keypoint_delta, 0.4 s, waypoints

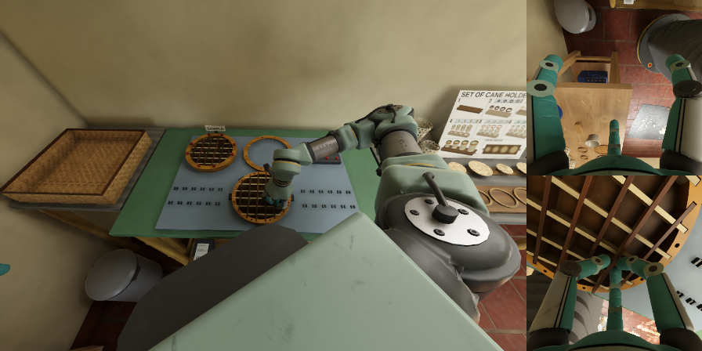R 49 602 330, -7 100 3, 100 7 0, 8, tips 0 -15 147, 8 7 145, -7 7 145. L -515 329 10, 0 100 0, 86 0 51, 142, tips 0 82 147, 71 -41 147, -71 -41 147. Base. Head -30 53. Camera 646, 0 80 60, 100 0 0

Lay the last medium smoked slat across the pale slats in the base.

R500488501487499501514501501t500498501i509502503m488503503 L500500500501500500501500500 B500500500
